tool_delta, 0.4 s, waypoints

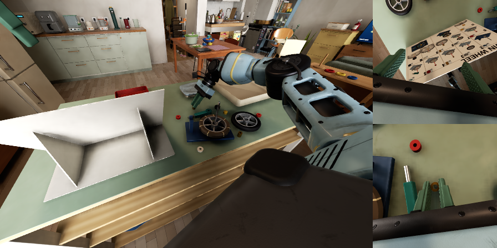R 43 390 573, -51 84 -21, -38 0 92, 17. L -348 40 286, 7 96 28, 97 0 -24, 110. Base. Camera 430, 0 68 73, 100 0 0

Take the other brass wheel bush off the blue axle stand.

R492501512500500501483 L500500500
